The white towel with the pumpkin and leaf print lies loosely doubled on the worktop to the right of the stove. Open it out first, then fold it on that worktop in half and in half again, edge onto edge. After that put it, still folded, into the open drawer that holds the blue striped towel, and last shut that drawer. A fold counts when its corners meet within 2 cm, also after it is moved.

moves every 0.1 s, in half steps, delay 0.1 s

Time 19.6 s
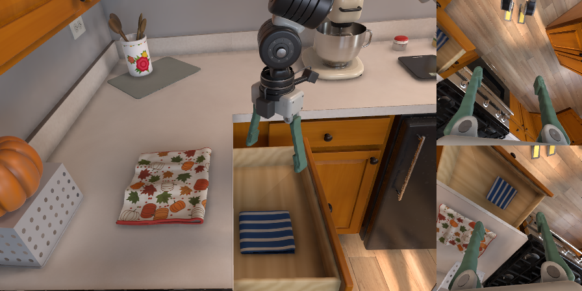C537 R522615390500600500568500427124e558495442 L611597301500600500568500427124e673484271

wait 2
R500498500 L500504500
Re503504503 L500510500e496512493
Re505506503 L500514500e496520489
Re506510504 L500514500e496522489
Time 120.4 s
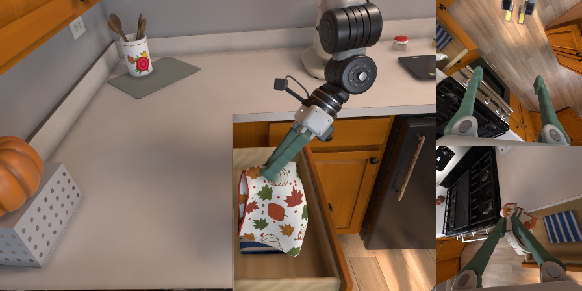C537 R514614373435570470503542591008e552509455 L611588301500600500568500427124e668495259

R498502501e497528518
R501524502e491530505
R502546499e484538497
R504576499
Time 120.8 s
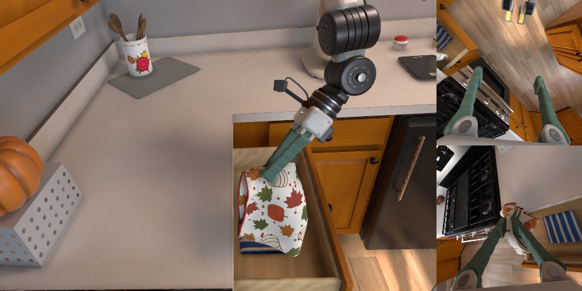C537 R514617373435570470503542591008e551515456 L611588302500600500568500427124e668495259

R506594498
R504602507
R504602520
R503592541
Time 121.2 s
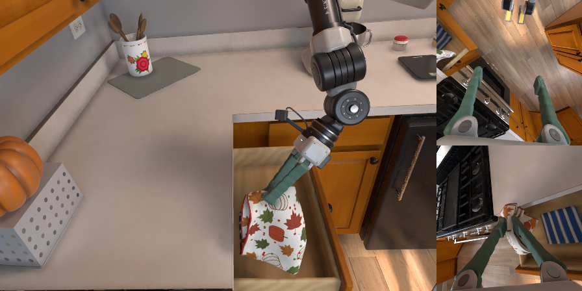C537 R515634373435570471504542591008e547525452 L611588301500600500568500427124e668495259

R499580561
R496566579
R496554592498496501500
R496546598
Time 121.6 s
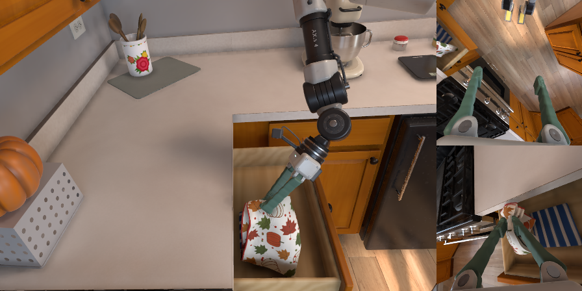C537 R515654388435570470503542591008e551540465 L611588301500600500568500427124e668495259

R496538598498496501500
R497536589498496501500
R497534576
R495536571501498502500
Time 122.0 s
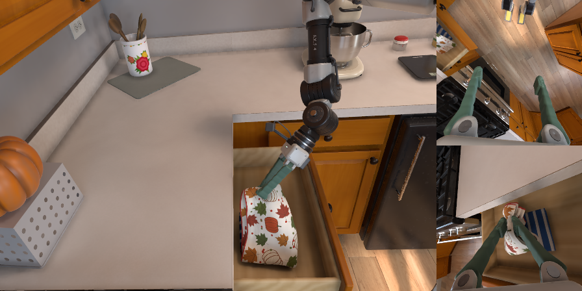C537 R515661406436570467500543590008e561545479 L611588301500600500568500427124e668495259

R496546573e562540556
R495556577500496500500e573556558
R497566576e575566550
R497574575
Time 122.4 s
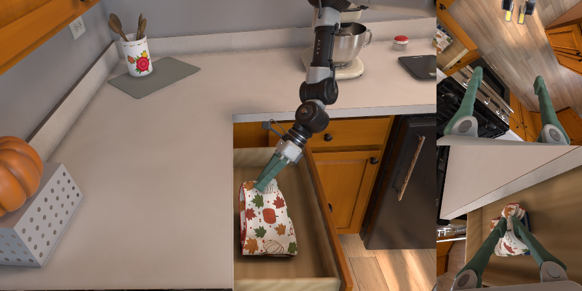C537 R514673424436569466498543590008e579558494 L611588301500600500568500427124e668495259

R497578564500498500500
R499576555
R499568549
R498558545
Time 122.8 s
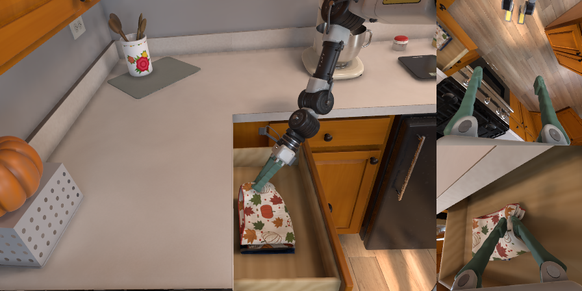C537 R514690437437569465497543590008e590573496 L611588301500600500568500427124e668495259

R498540547502502499500
R499522549502504499500
R498508540500504500500
R499504530500504500500
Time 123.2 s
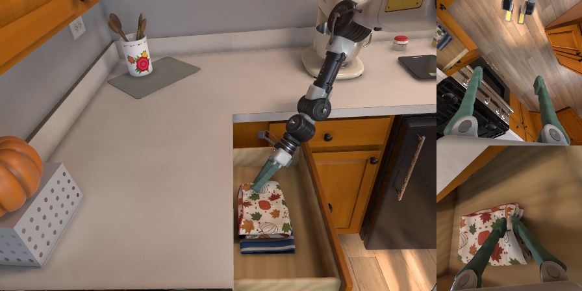C537 R514697446437570466498542591008e593577496 L611588302500600500568500427124e668495259

R499502517
hold
hold
hold
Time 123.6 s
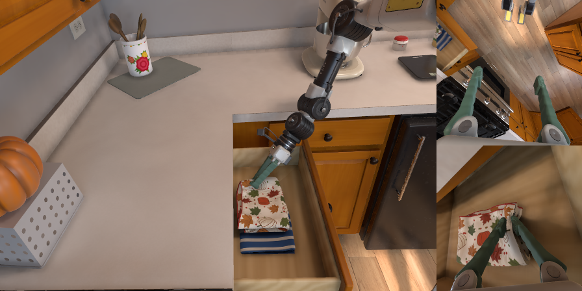C537 R513697450436570467500542591008e594577497 L611588301500600500568500427124e668495259

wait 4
R499498503503500501510
R500498506506500500519
R502498512511500501500
R503496516513500500529
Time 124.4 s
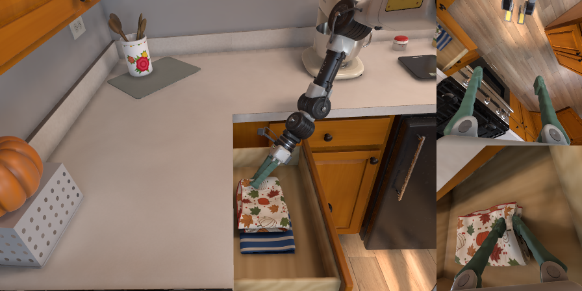C537 R513697451436570470500540592021e593576497 L611588301500600500568500427124e668495259

R503496516515500500500
R502494514515500500521
R501494516515500500500
R501490516513500500507
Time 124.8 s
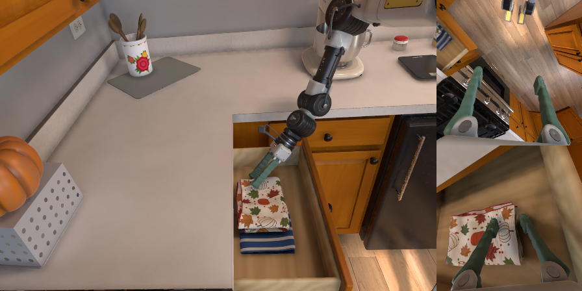C537 R514696455436574478500528596058e590571497 L611588301500600500568500427124e668495259

R503480516512500498500
R504470513511500496500
R501470508510500497500
R501476502507500496500
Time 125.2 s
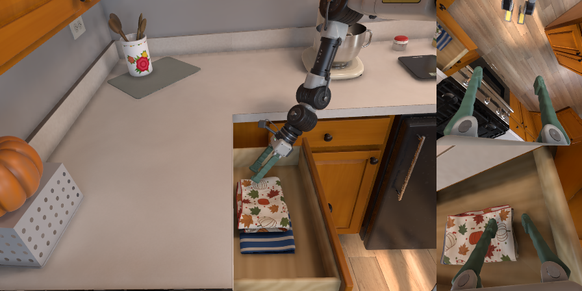C537 R515691458437576484500521598059e585564497 L611588302500600500568500427124e668495259

R500476500507500496500
R502476499507500496500e432442457
R503478497505500496500e417442436
R503480497504500494500
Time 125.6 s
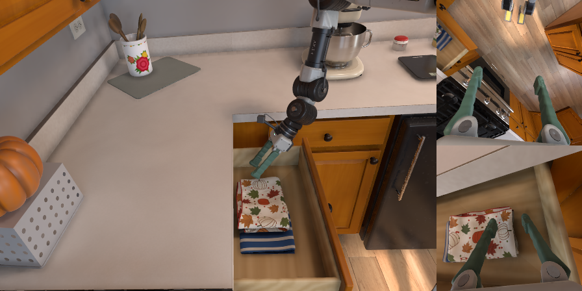C537 R515685457440579487501516599059e569550487 L611588302500600500568500427124e668495259

R501478497504500494500e412448402
R503470497506500494500e428448405
R504466501509500495500
R501476504
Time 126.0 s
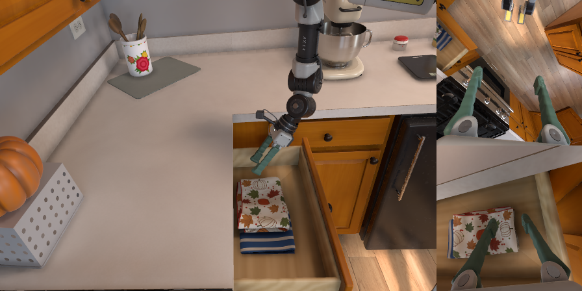C537 R516679457444582491501512599059e553539469 L611588301500600500568500427124e668495259

R501492502
R501500502
hold
R502498499501500497492
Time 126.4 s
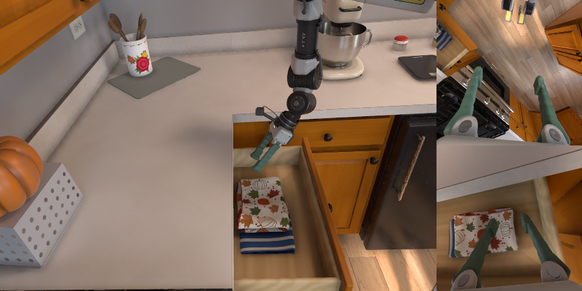C537 R516678457444582492501511599059e553537467 L611588302500600500568500427124e668495259

R516486491504500492500
R536470480507500489474
R557452469510502484500e471432423
R574442464512502479479e472418406
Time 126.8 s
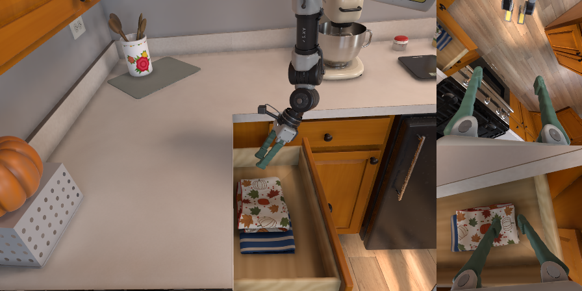C537 R523672453450587495502507600033e548528457 L611588302500600500568500427124e668495259

R586450462512502477500e482428418
R595466463508500479484e488452437
R602486463504500480500
R606500464502500480488
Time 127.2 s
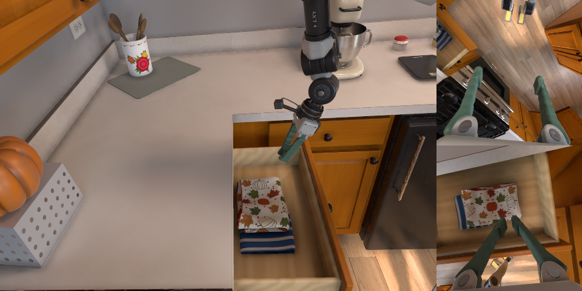C537 R540664446462593501503500600010e546518445 L611588301500600500568500427124e668495259

R608508463500500481500e491514486
R604514465498500482500e491526492
R593536468499500484500e491554505
R576560476498500488500e498580540
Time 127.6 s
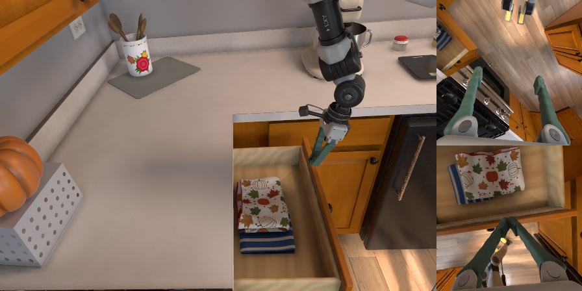C537 R565668437476597501504500600000e544524443 L611588301500600500568500427124e668494259

R553576487499500492500e510592570
R525574492e522584583
R508562498e521566558
R498548501
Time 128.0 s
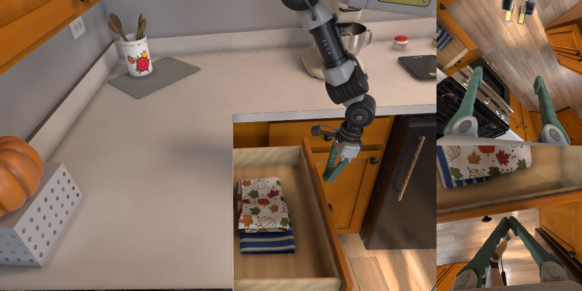C537 R572683435479598501504500600000e547543457 L611588302500600500568500427124e668495259

R497526497
R499510496
hold
hold
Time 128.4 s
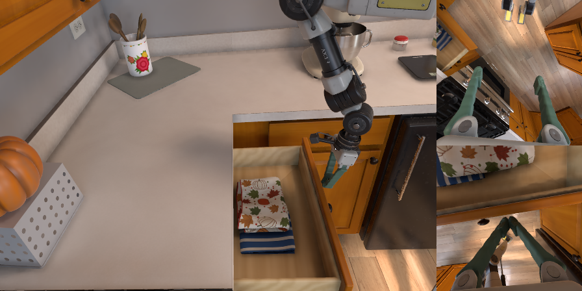C537 R572687435479598501504500600000e547546456 L611588301500600500568500427124e668495259

R498500521497500499500
R498498540494500500500e537488576
R494498554490500501500e544482587
R489500558490500501500e533482559
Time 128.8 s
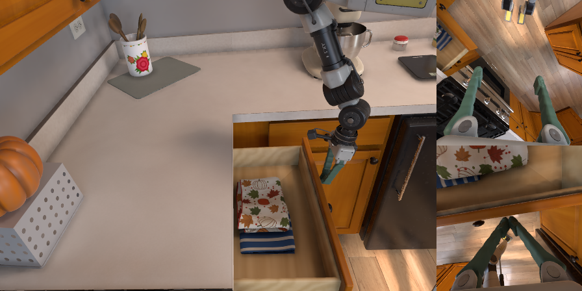C537 R571687440479598498504503600000e551544464 L611588301500600500568500427124e668495259

R466502538490500501500e522480535
R444500514492500502500e508480512
R415500504494500506500
R400500503494502508500
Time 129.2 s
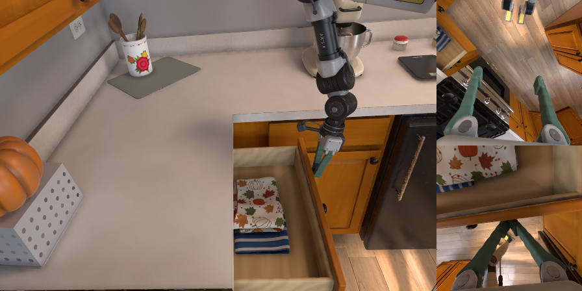C537 R561687447478597490503511599000e555539471 L611588301500600500568500427124e668495259

R389500502494502513500
R389500502494502514500
R389498502493504517500e504504505
R387498502494504521500e509512514
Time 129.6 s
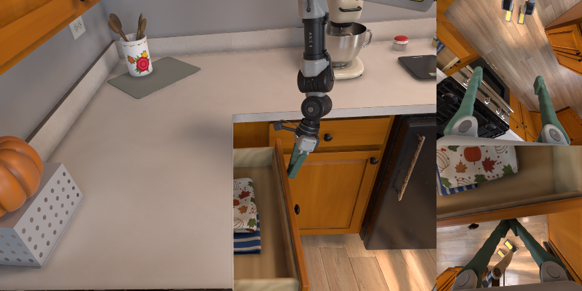C537 R539687448469594485503516599000e555538471 L611588302500600500568500427124e668495259

R387498500493504523500e517520526
R392498499493506525500
R418496499496506520500
R448496500499504515500
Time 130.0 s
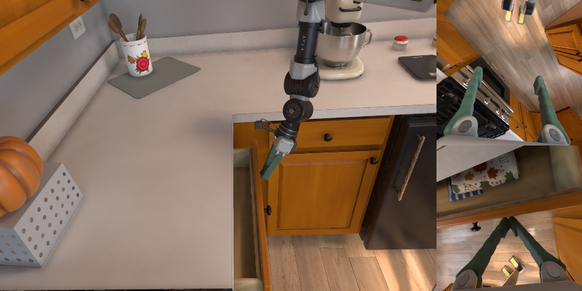C537 R518687449455587483504521598000e560544478 L611588301500600500568500427124e668495259

R463498501500502513500e539530544
R463496503502502512500e566546567
R461496504500502513500e574554567
R457498503499504515500e566562550
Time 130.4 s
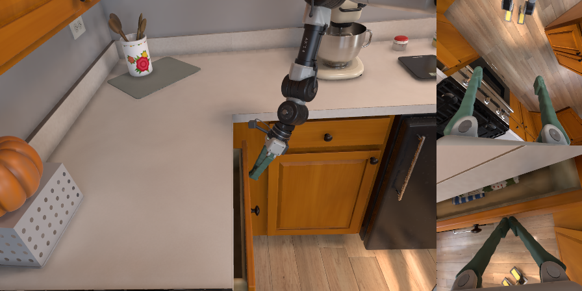C537 R511686449447583484503521598000e572552489 L611588301500600500568500427124e668495259

R442500502500506521500e569582539
R427498500502506525500e567592527
R432498499500504519500e542572507
R445498499500502513500
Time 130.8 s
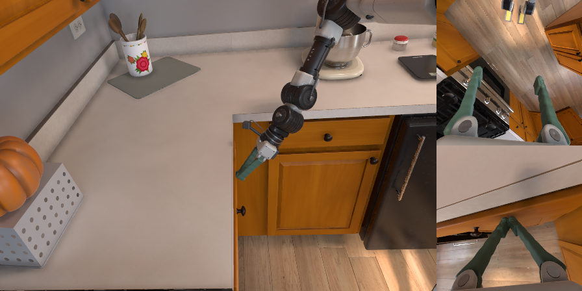C537 R498686450435575486503521598000e584569495 L611588302500600500568500427124e668495259

R464498499
R484502501
R494500500
R494500500
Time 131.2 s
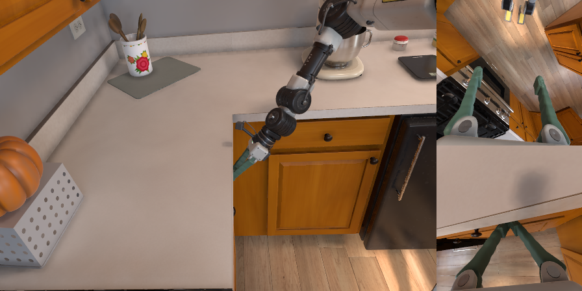C537 R493686450433573487503521598000e584572494 L611588301500600500568500427124e668495259

hold
hold
R513496500499500503510
R534492500501500502531
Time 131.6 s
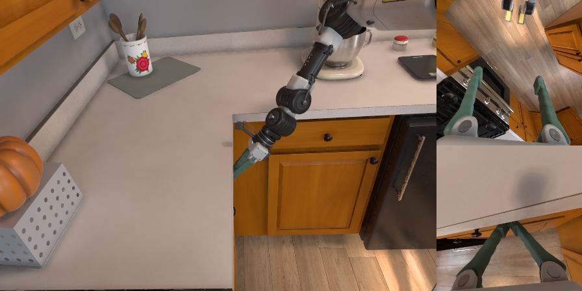C537 R494686450433573486503521598000e585571494 L611588301500600500568500427124e668495259

R561484499e476442503
R575472497500500500540e441406485
R572468496500500500540e421402462
R560468496499500498540
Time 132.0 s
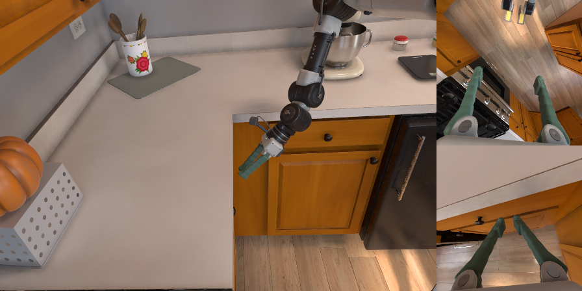C537 R508680449433573487503520598034e574555491 L611588302500600500568500427124e668495259

R549468497499500498540e419434431
R547470497500500500540e448456447
R544464501499502503540e467470462
R541470504500502500533e476476470
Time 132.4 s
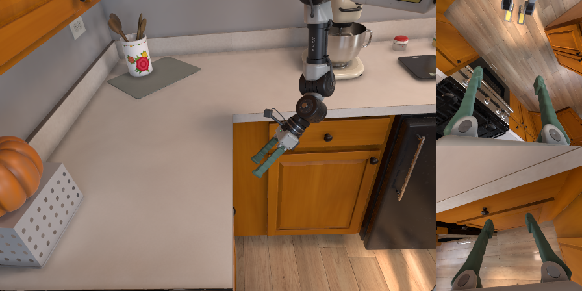C537 R518673449433573487503521598091e561543478 L611588301500600500568500427124e668495259

R524482503500500500500e488488483
Re497496499
hold
hold
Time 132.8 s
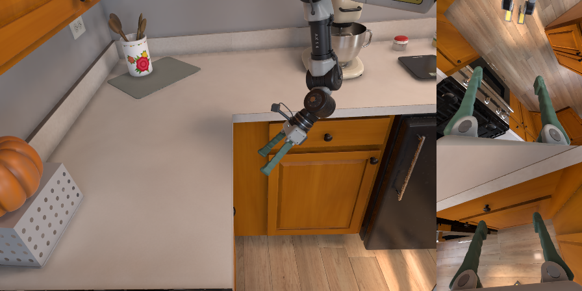C537 R521671449433573487503521598110e559541477 L611588301500600500568500427124e668495259

hold
hold
hold
hold
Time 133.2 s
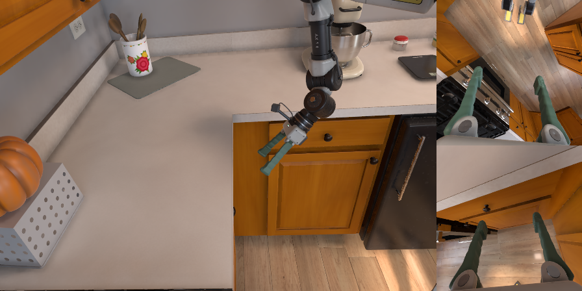C537 R521671449433573487503521598110e559541477 L611588301500600500568500427124e668495259

hold
hold
hold
hold
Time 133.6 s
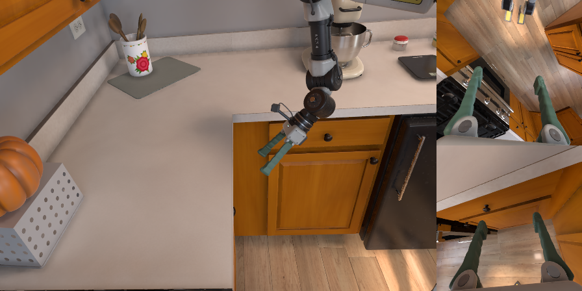C537 R521671449433573487503521598110e559541477 L611588301500600500568500427124e668495259

hold
hold
hold
hold
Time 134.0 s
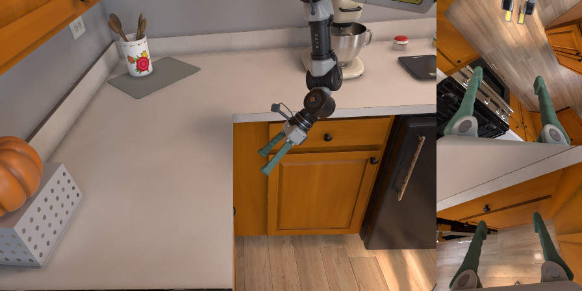C537 R521671449433573487503521598110e559541477 L611588301500600500568500427124e668495259

done
